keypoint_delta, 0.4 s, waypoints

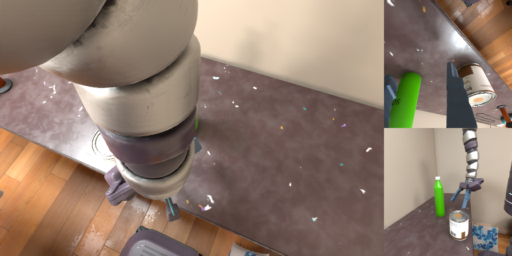R -128 621 187, -21 93 31, -85 -2 -53, 116. Camera 716, -4 90 44, 100 5 0

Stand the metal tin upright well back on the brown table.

R509529472445469550469471517
